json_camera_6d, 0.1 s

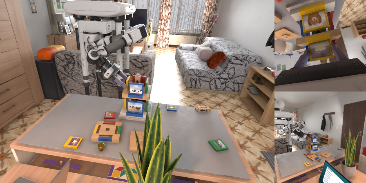R -60 -48 911, 77 61 17, 17 -45 88, 75. Base. Camera 568, 3 -89 -46
{"arm": {"position": [-0.060, -0.048, 0.911], "rotation": [-0.610, 0.654, 0.448, 0.165, -0.448, 0.879], "gripper": 0.075}, "base": [0.000, 0.000, 0.000]}

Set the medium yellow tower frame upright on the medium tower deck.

{"arm": {"position": [-0.060, -0.048, 0.911], "rotation": [-0.609, 0.654, 0.449, 0.164, -0.450, 0.878], "gripper": 0.087}, "base": [0.000, 0.000, 0.000]}
